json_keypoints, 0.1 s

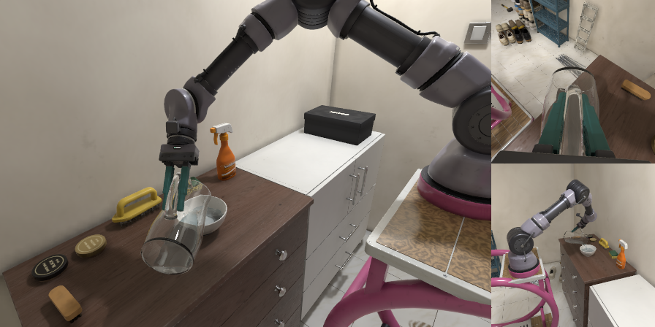R 682 364 1021, -42 57 -71, 80 60 0, 21. Camera 222 614 1367, 61 -65 -45, -74 -67 -4
{"arm": {"points": [732.6, 296.1, 1105.9, 665.6, 352.2, 1021.2, 698.5, 376.7, 1021.3]}}

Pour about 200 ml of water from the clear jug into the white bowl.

{"arm": {"points": [720.9, 311.5, 1103.4, 667.1, 367.2, 1011.2, 683.2, 379.1, 1011.2]}}
